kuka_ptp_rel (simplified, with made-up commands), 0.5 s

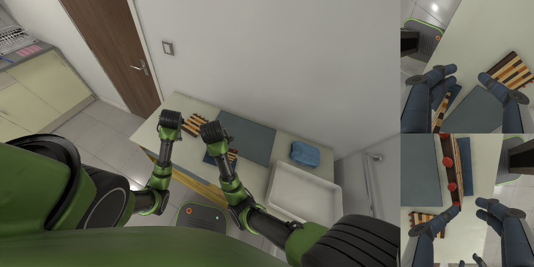R joints -41 12 124 -31 -105 -147, 436 18 220, 0 0 -100, -99 15 0, 28, tips 0 -23 146, 12 22 147, -12 22 147. L joints -3 2 130 -11 -94 -167, 480 221 190, 0 0 -100, 97 26 0, 35, tips 0 27 145, 12 -25 146, -12 -25 147. Torso joints 713. Base. Camera 101 16 835, 53 11 -84, 21 -98 0

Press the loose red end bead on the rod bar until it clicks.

R: PTP_REL {A1 0.10, A2 -1.46, A3 -1.70, A4 0.47, A5 2.66, A6 1.56}
R: GRIP(29.3)
R: SET_thumb({thumb_x 0.0, thumb_y -1.3, thumb_z 0.9})
L: PTP_REL {A1 0.09, A2 0.29, A3 -0.41, A4 0.08, A5 0.01, A6 -0.05}
L: GRIP(35.2)
